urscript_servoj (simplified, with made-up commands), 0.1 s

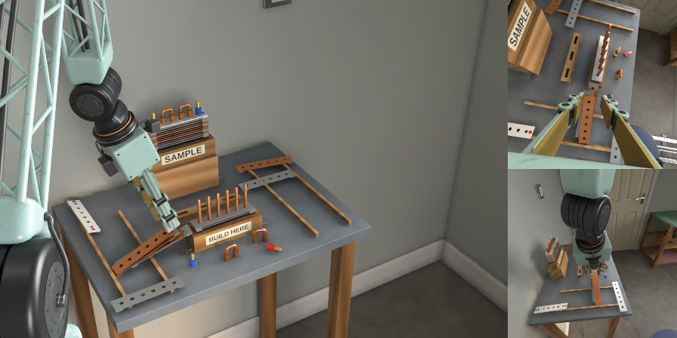R joints 28 46 125 -84 17 -40, 559 -399 910, -4 -31 -95, -100 -6 6, 44. Torso joints 245. Base. Camera -597 18 1795, 74 -41 -53, -49 -87 -1
servoj([0.4953, 0.8083, 2.1812, -1.4645, 0.3014, -0.6995])
rq_move(191)
set_torso([0.245])
set_base([0.000, 0.000, 0.0000])

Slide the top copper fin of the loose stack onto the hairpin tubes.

servoj([0.4782, 0.8124, 2.2221, -1.7031, 0.2867, -0.4532])
set_base([0.000, 0.000, 0.0001])
